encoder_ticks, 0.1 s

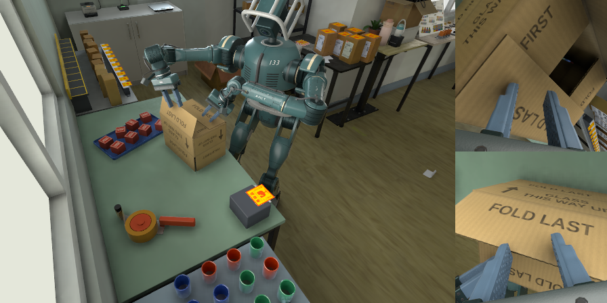R joints 93 45 -69 85 106 -99 -139, 503 -202 281, 0 34 -94, 6 -94 -34, 45. L joints 91 21 -82 105 86 -62 -78, 426 -90 218, 16 -57 -81, 23 -78 59, 30. Torso joints 324. Base. Camera 1215 495 880, -64 -39 -66, -53 85 1
3106,2564,1259,3015,3252,918,464,45,3080,2287,1110,3246,3028,1343,1161,30,324,0,0,2048

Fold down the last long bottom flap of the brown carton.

3069,2592,1256,3083,3248,946,498,44,3076,2284,1106,3239,3026,1344,1158,31,323,0,0,2048
